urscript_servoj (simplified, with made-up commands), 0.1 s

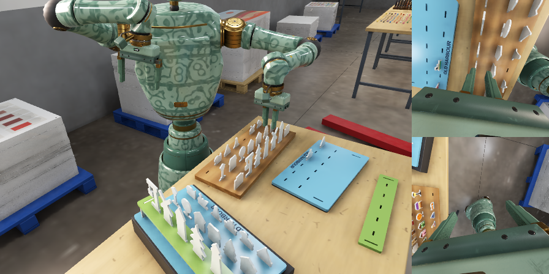R joints 124 24 -96 101 -112 122 -130, 438 -105 312, 2 -16 -99, -28 -95 15, 110. L joints 77 66 -71 114 119 -113 42, 435 331 136, 0 0 -100, -66 -75 0, 22. Torso joints 320. Base. Camera 1323 88 627, -86 1 -52, 3 100 -3
right: servoj([2.1613, 0.4254, -1.6837, 1.7698, -1.9504, 2.1348, -2.2770])
right: rq_move(0)
left: servoj([1.3399, 1.1574, -1.2424, 1.9817, 2.0817, -1.9802, 0.7308])
left: rq_move(204)
set_torso([0.320])
set_base([0.000, 0.000, 0.0000])

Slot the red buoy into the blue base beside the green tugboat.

right: servoj([2.1614, 0.4260, -1.6831, 1.7709, -1.9504, 2.1344, -2.2762])
left: servoj([1.3550, 1.0841, -1.2880, 2.0778, 2.0736, -1.9830, 0.9200])
set_base([0.000, 0.000, -0.0004])
